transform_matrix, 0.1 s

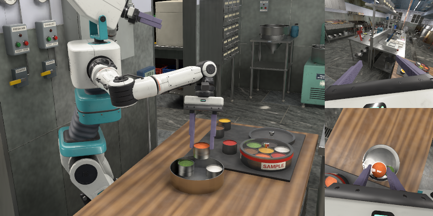R 322 -589 119, -17 -29 -94, -86 51 0, 56. L 415 231 454, 87 -34 -35, -26 -93 27, 128. Base. Camera -122 -1672 637, 26 91 -31, 96 -28 -3
right matrix: -0.479 -0.862 -0.169 0.322 -0.810 0.507 -0.294 -0.589 0.339 -0.004 -0.941 0.119; gripper: 0.056
left matrix: 0.417 -0.260 0.871 0.415 0.141 -0.928 -0.345 0.231 0.898 0.267 -0.350 0.454; gripper: 0.128
base: 0.000 0.000 0.000

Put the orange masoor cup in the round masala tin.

right matrix: -0.585 -0.782 -0.214 0.293 -0.735 0.623 -0.269 -0.614 0.343 0.000 -0.939 0.114; gripper: 0.047
left matrix: 0.417 -0.259 0.871 0.415 0.141 -0.928 -0.344 0.231 0.898 0.266 -0.350 0.454
